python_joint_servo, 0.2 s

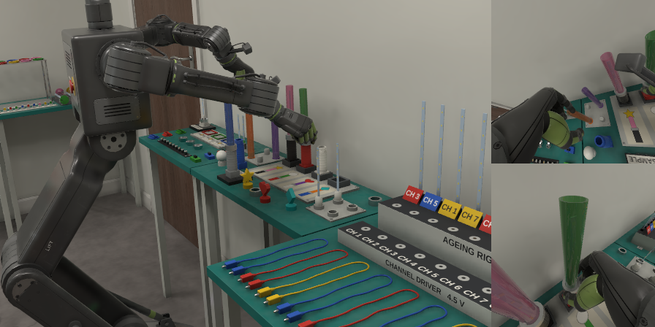R joints 72 6 -95 77 26 -80 143, 606 33 861, 41 36 -84, 65 -76 -1, 17, tips 14 24 124, 15 69 125, 7 44 68, -9 40 61, -20 39 55. L joints 96 46 -96 119 57 -96 103, 478 200 985, 0 0 -100, -86 -51 0, 20, tips 15 -22 124, 15 -72 125, 7 -44 74, -10 -40 66, -21 -39 60. Torso joints 415. Base. Camera -184 -1518 1352, 34 89 -31, 93 -37 -6
right.servo_j([1.263, 0.112, -1.654, 1.343, 0.445, -1.400, 2.493])
right.gripper.move(0.017)
right.move_thumb(0.014, 0.024, 0.124)
right.move_index(0.015, 0.069, 0.125)
right.move_middle(0.007, 0.044, 0.068)
right.move_ring(-0.009, 0.040, 0.061)
right.move_little(-0.020, 0.039, 0.055)
left.servo_j([1.679, 0.798, -1.669, 2.083, 0.998, -1.672, 1.797])
left.gripper.move(0.020)
left.move_thumb(0.015, -0.022, 0.124)
left.move_index(0.015, -0.072, 0.125)
left.move_middle(0.007, -0.044, 0.074)
left.move_ring(-0.010, -0.040, 0.066)
left.move_little(-0.021, -0.039, 0.060)
torso.move(0.415)
base.move(0.000, 0.000, 0.000)

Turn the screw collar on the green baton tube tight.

right.servo_j([1.257, 0.071, -1.648, 1.303, 0.446, -1.467, 2.535])
right.gripper.move(0.019)
right.move_thumb(0.014, 0.022, 0.124)
right.move_index(0.015, 0.071, 0.125)
right.move_middle(0.007, 0.044, 0.070)
right.move_ring(-0.009, 0.040, 0.062)
right.move_little(-0.020, 0.039, 0.056)
left.servo_j([1.681, 0.795, -1.667, 2.083, 1.000, -1.675, 1.798])
left.move_index(0.016, -0.071, 0.125)
left.move_ring(-0.010, -0.041, 0.066)
